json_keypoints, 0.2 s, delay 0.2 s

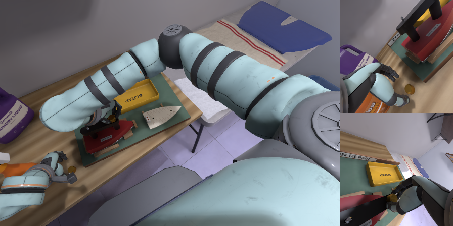R 409 -6 137, 0 -1 -100, 50 -87 1, 17, tips 14 23 105, 18 54 106, 3 52 105. L 359 199 46, -1 0 -100, -100 2 1, 48, tips 12 -9 104, 18 -69 105, 3 -70 105. Base. Camera 87 -32 620, 43 -27 -86, -49 -87 3
{"right": {"points": [409.1, -5.0, 256.9, 400.1, 10.3, 136.8, 418.8, -22.1, 137.1], "thumb": [13.8, 22.9, 104.6], "index": [17.7, 53.8, 105.6], "middle": [3.0, 52.1, 104.9]}, "left": {"points": [359.8, 199.5, 166.4, 324.9, 199.8, 46.6, 393.2, 198.6, 46.2], "thumb": [12.2, -8.7, 104.4], "index": [17.6, -69.4, 105.5], "middle": [2.9, -69.8, 105.2]}, "base": [0.0, 0.0, 0.000]}

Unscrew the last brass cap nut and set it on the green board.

{"right": {"points": [408.5, -5.8, 256.7, 411.4, 17.4, 136.6, 405.9, -30.4, 136.8], "thumb": [13.3, 17.0, 104.8], "index": [17.7, 61.0, 105.5], "middle": [3.0, 59.3, 104.8]}, "left": {"points": [359.8, 199.6, 166.3, 325.0, 200.0, 46.5, 393.2, 198.8, 46.1], "thumb": [12.3, -8.4, 104.4], "index": [17.6, -69.5, 105.5], "middle": [2.9, -69.8, 105.1]}}
